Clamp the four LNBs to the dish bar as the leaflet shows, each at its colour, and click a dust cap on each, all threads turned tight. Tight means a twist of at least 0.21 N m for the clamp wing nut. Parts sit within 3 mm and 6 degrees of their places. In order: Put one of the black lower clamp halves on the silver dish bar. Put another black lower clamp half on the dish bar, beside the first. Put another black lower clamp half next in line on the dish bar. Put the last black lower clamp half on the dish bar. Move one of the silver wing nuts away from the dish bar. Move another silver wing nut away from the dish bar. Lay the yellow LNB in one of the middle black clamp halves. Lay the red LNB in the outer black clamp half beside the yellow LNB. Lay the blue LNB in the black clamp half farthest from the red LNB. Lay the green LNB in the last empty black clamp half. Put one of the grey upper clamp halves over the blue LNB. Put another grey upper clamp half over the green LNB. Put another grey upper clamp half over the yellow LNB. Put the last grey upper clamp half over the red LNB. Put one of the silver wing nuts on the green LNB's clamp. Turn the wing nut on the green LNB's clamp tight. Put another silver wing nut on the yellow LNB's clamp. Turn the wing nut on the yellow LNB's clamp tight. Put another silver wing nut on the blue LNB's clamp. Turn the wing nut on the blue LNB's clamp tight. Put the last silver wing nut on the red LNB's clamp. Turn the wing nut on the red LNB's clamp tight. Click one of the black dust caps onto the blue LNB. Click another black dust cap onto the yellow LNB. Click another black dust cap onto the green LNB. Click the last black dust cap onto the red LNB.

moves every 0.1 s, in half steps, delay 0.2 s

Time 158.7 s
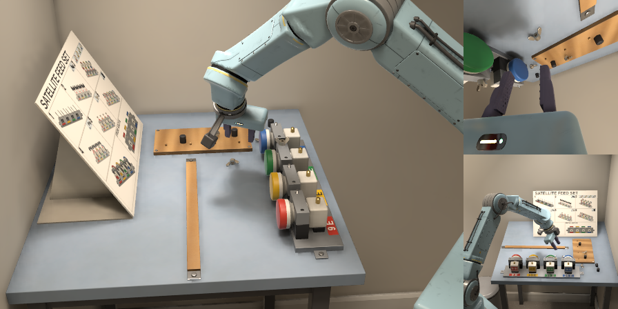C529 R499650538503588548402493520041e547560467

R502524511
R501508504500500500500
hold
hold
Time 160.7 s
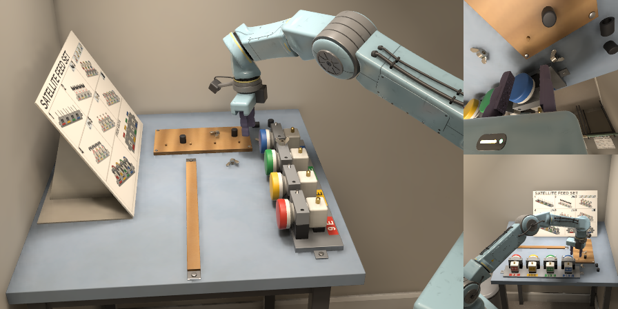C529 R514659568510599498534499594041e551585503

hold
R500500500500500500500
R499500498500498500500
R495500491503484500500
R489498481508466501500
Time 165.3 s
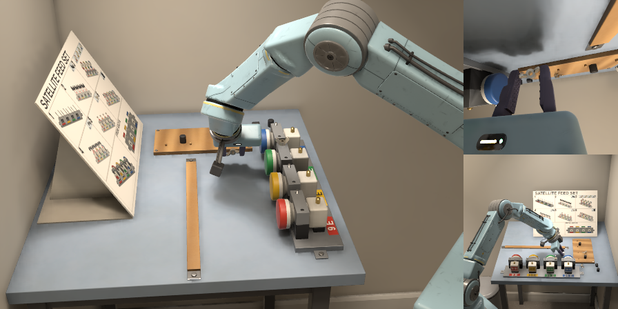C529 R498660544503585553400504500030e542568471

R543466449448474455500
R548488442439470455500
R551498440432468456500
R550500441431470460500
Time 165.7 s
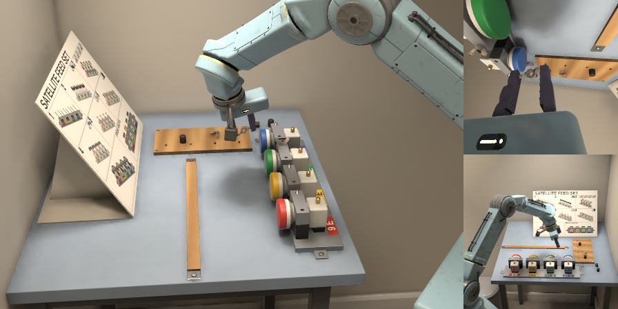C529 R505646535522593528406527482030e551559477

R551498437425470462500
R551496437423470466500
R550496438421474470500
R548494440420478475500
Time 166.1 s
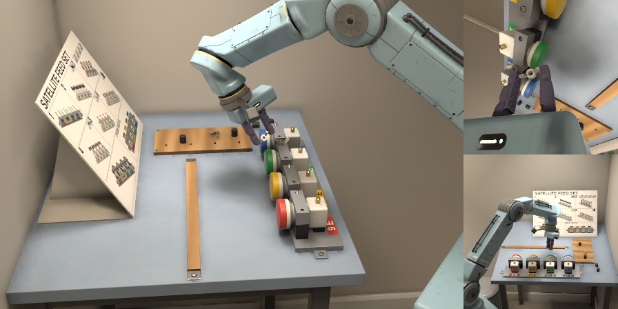C529 R516645522548587488424534444030e551564486

R539500450430484481500
R526512466451490487500
R514518483475496493500
R505510493490498498500
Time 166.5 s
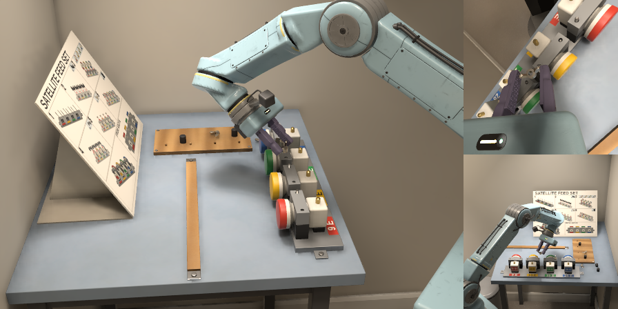C529 R526644510567560456440508420030e551572494

hold
R500500500
hold
R500504500
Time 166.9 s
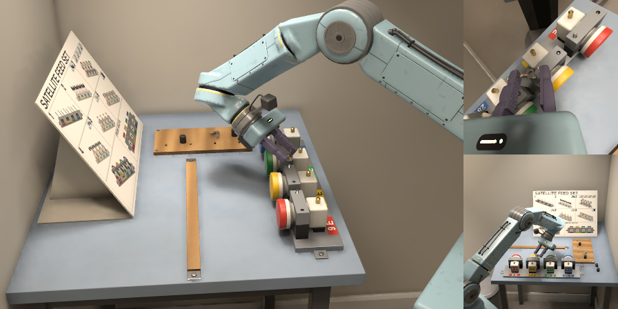C529 R528646507570552451442500418030e550576496

R500512500
R500514500501500502500
R500512500
R500510500
R500508500
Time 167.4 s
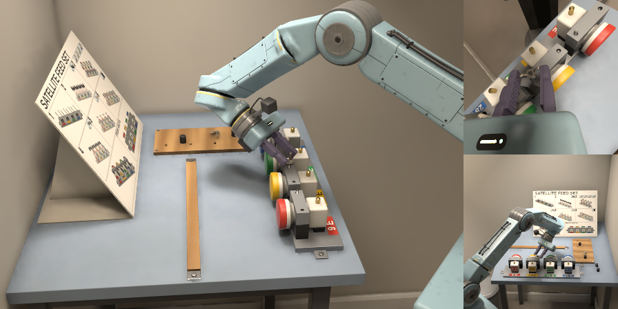C529 R528648507569553451442500418030e550576496

R500504500
R500504500
hold
hold
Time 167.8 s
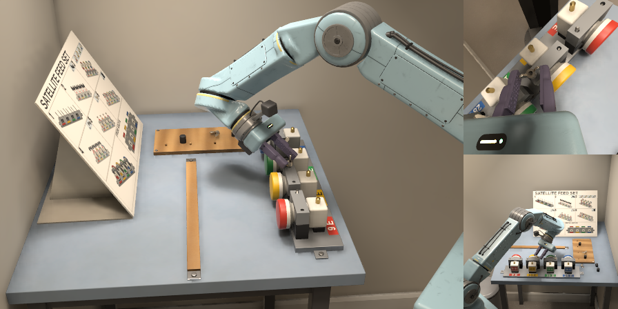C529 R528650507569553451442500418030e550577496

R500500500
R500496500
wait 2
R500498500
R500502500
hold
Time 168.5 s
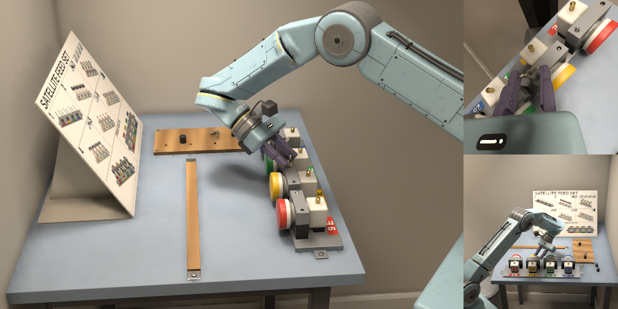C529 R528649507569553451442500418030e550577496

R500502500500500500510
R499502498
R499502496
hold
hold
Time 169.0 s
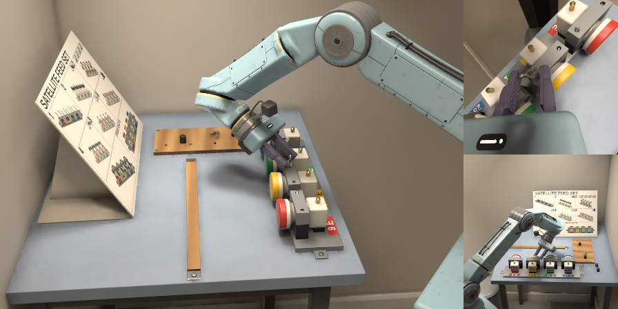C529 R528650507569553451442500418030e550577496

hold
hold
hold
R498498501510500515500
R498498501521500530500
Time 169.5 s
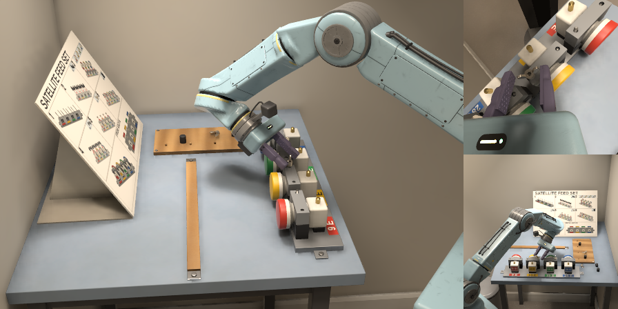C529 R528650507569553451442500418040e550577496

R499496498526500536500e537428481
R497498500528500539500
R497496500531502542500
R497496500531502542500
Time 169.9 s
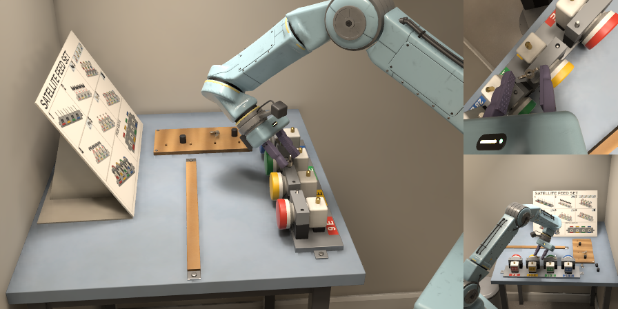C529 R528650507559570459442500418040e554567493

R497498500531500542500
R498498501532500543500
R498498501532500543500
R497500503531498542500
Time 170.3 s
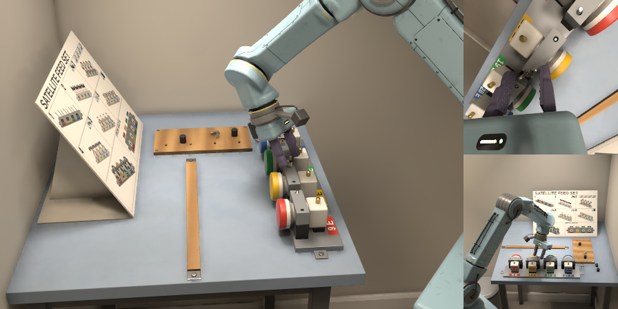C529 R527649507532592477442500419040e565550486

R491498508526496536500
R477498522514490519500
R476500539504484505500
R498502555500484500500
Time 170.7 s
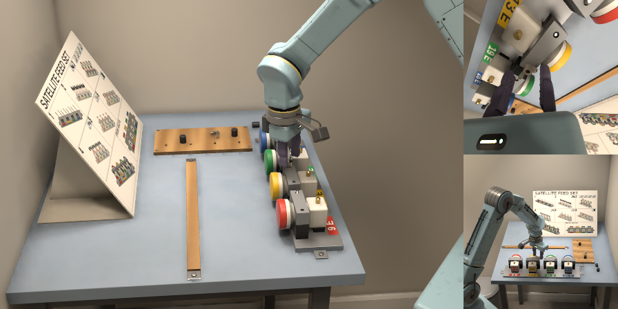C529 R527649507503600499442501418040e574539479

R529500552500484500500
R553500533500484500500
R558500503500484500500
R553500473500484500500
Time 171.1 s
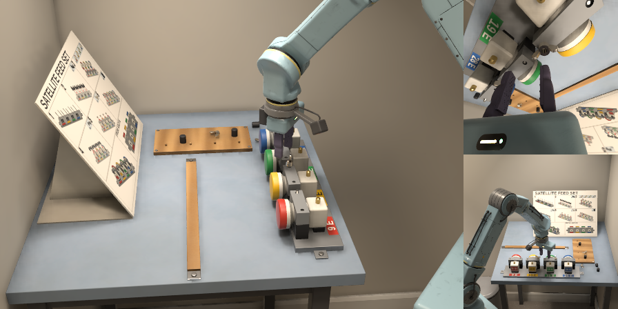C529 R527649517501600500453501412040e575541485

R530500453500484500500
R494500450500484500500
R466500461500484500500
R453500477500484500500
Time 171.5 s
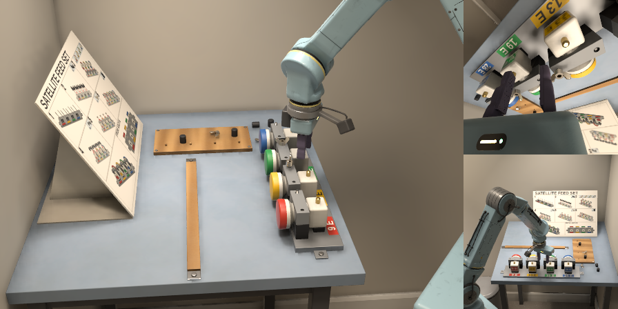C529 R537649513501600500464500407040e582537483

R456500498500484500500
R463500519500484500500
R479502534500484500500
R499500541500484500500
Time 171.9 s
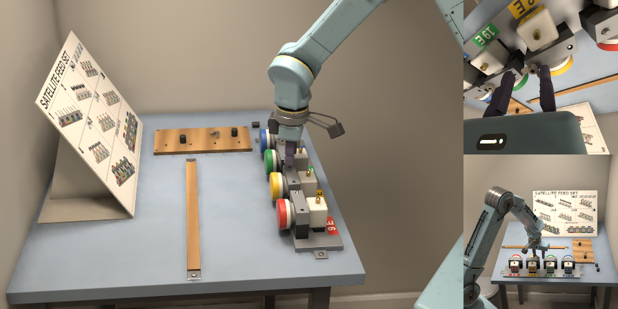C529 R528649508500600501476501403040e578539481

R517500538500484500500
R535500528500484500500
R542500503500484500500
R537500481501484502500
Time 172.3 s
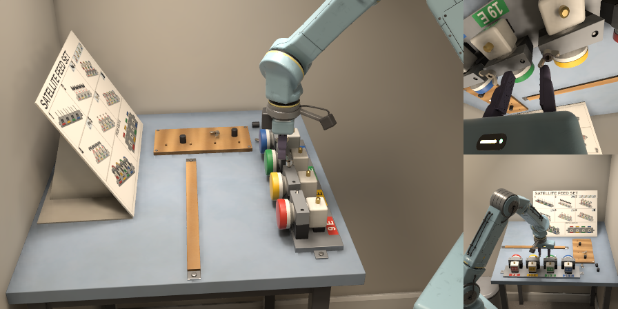C529 R527649515501600500488500401040e578541487

R522500465500484500500
R502500456500484500500
R482502460500484500500
R464500473500484500500
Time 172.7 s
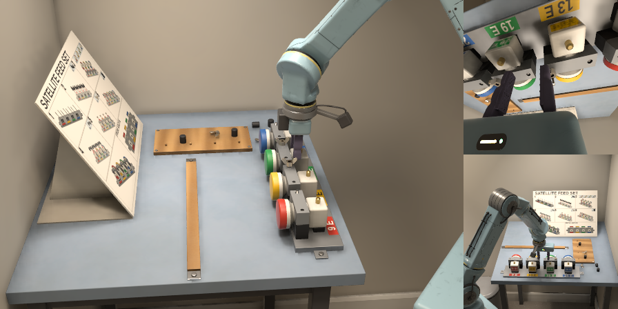C529 R534649513500600500500500400040e582538486

R456500496499484498500
R460500518500484500500
R476502537500484500500
R498502544500484500500
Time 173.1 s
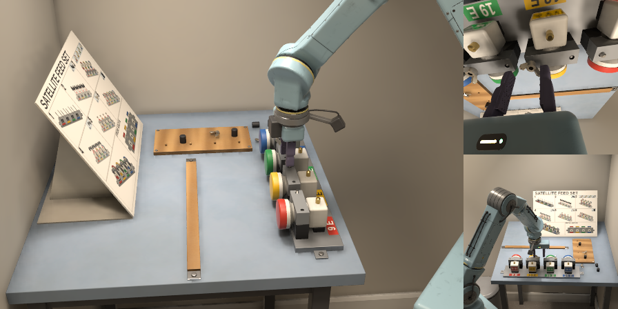C529 R528649508501600500513500401040e579539484

R516500539500484500500
R534500521500484500500
R535500504501488502500
R521500500500494500500
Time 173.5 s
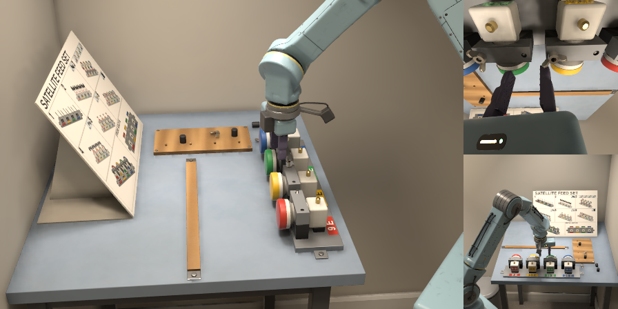C529 R526650516501600500525500403040e579542490

hold
R499500498500500500500
hold
hold
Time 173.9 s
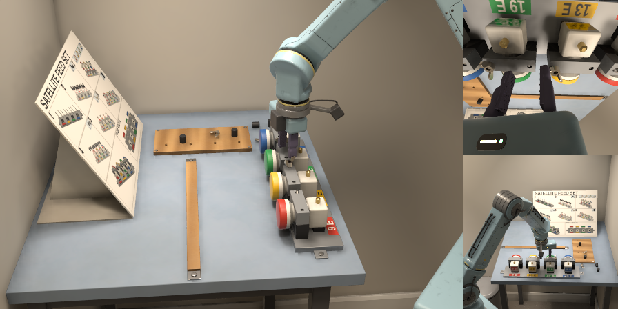C529 R531650516501600500531500405040e582541490

R514500485500494500500
R523502472500486500500
R511502461500484500500
R490500458499484498500
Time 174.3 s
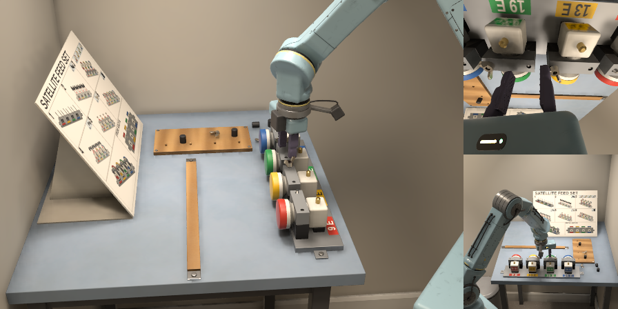C529 R532650515500600501533500405040e583540490

R470500468499482498500
R458500486500482500500
R458500510500484500500
R470500529500484500500
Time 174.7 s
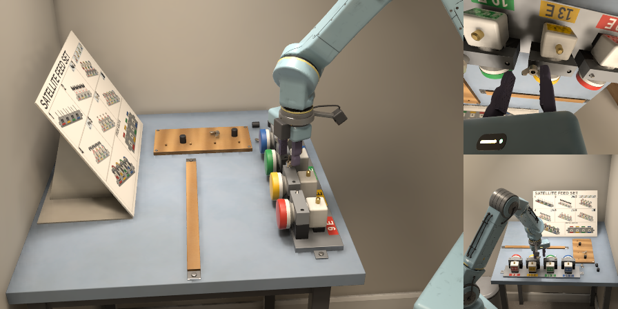C529 R531650508501600500544500410040e582539487

R489502542498484501500
R508502543500484503500
R529500530501484502500
R542498511502484499500
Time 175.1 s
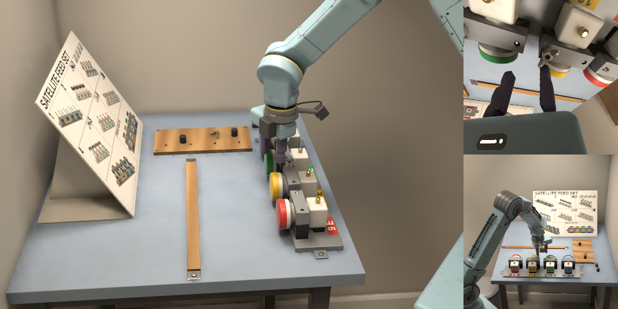C529 R524650512501600500555500417040e579543491

R542500490500484500500
R532502470500484500500
R511500458500484500500
R489500457499484498500
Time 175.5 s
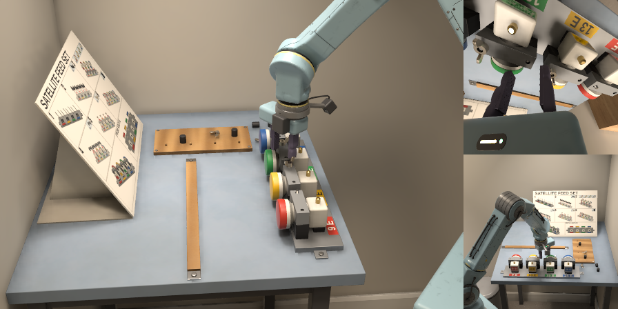C529 R531650515500600500565500424040e585541493

R470500468499484498500
R457500484500484500500
R458500510500484500500
R468502530500484500500
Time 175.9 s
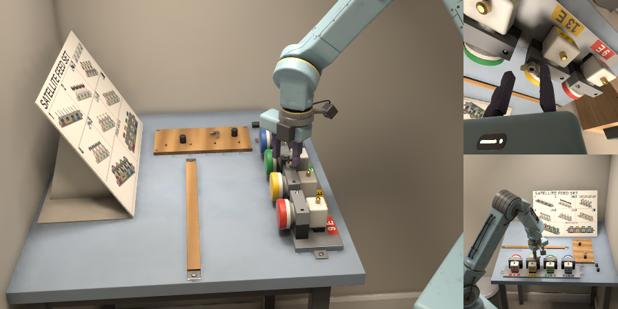C529 R530650507501600500574500433040e584540490

R489502542500484500500
R510500542500484500500
R529500528498484501500
R542500511500484500500
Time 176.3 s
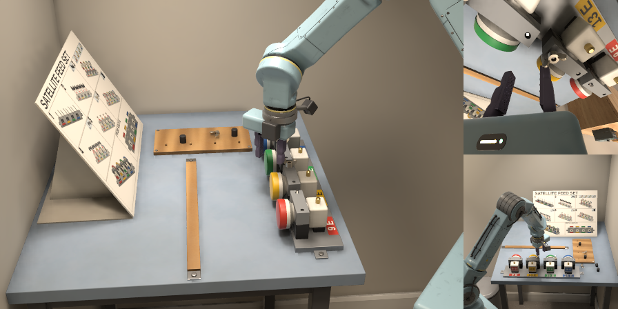C529 R524650512501600500582499443040e581544494

R540500489500484500500
R532500470500484500500
R513500460500486500500
R489500457500484500500
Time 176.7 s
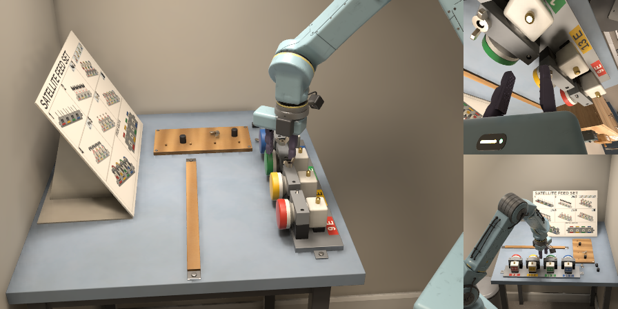C529 R531650515500600500589500453040e586542496

R471500467500484500500
R460500484500484500500
R460500511500484500500
R467502529500484500500
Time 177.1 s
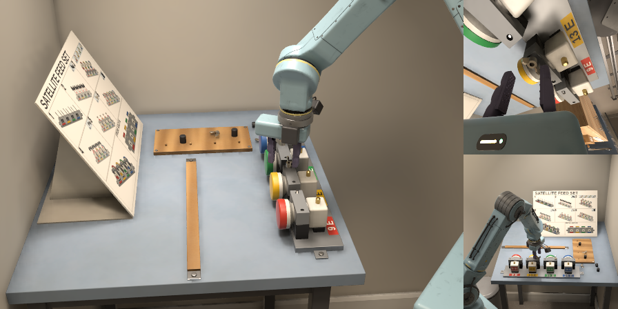C529 R530650507500600501593500464040e585541493

R487502540500484500500
R510500542500484500500
R530500532500484500500
R540502513500486500500
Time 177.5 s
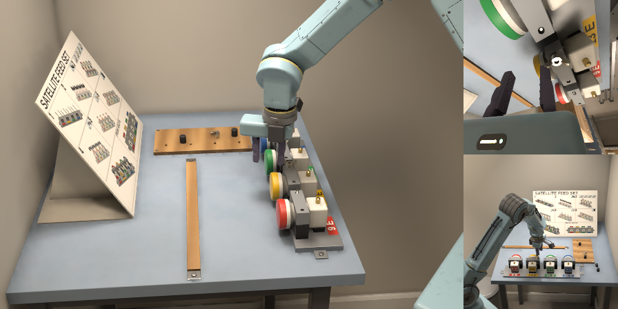C529 R524651511501600500597499476040e582545497

R538500488500490500500
R529500472500500500500
R513504470500526500500
R499504477500550500479
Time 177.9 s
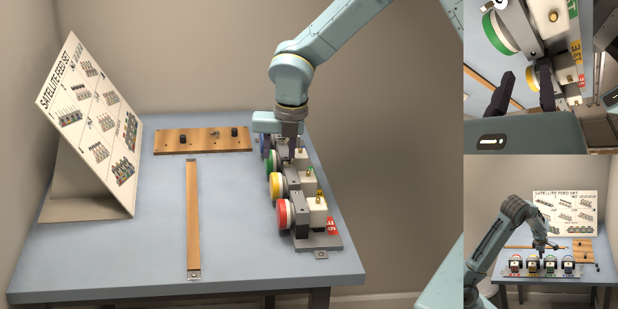C529 R530651514501600500599499487040e587543498

R494504484500566500500
R495502488500576500500
R495500494500586500500
R493500495500594500500
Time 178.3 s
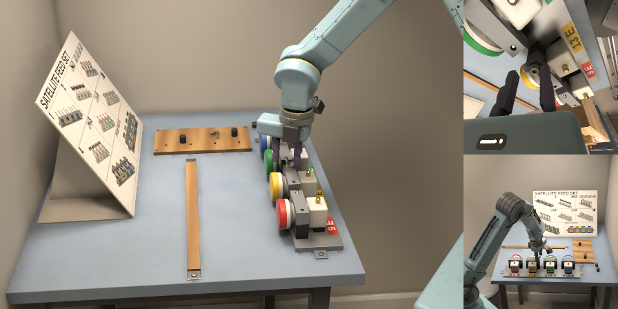C529 R532651509501600500589500455027e586541493

R492500497500602500500
R490500498500612500500
R492500499500614500500
R493500501500606500500
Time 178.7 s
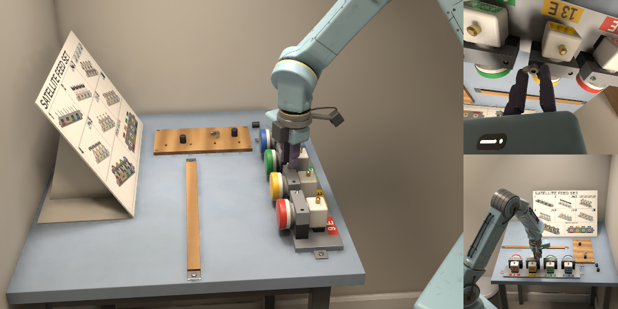C529 R531651508501600500537500407019e581539487

R496500501500566500500
R498500501500520500500
R500500500500504500500
hold
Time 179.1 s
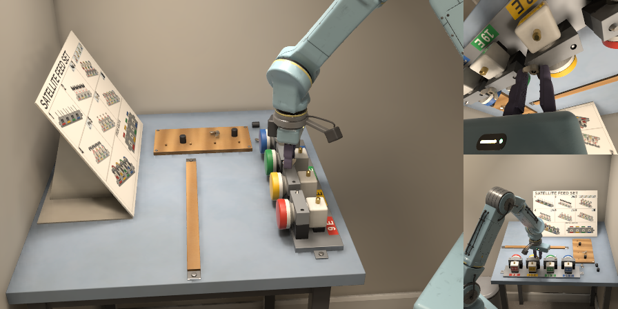C529 R529651508500600500467501405019e576539481

hold
R498500501500522500500
R497500503500546500500
R497500503500556500500
